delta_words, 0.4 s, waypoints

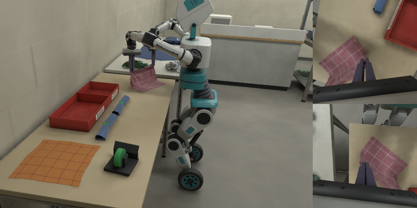R 5 620 2134, 1 100 -1, -24 -1 -97, 2. L -158 620 1951, 2 100 -1, -94 1 -34, 6. Base. Camera 770, 2 42 91, 100 -5 0

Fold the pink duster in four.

R left 14 down 16 away 13 tipaway 1 close 2 L left 14 down 16 away 12 tipaway 1 ccw 1 tipleft 1 close 2 B500500500
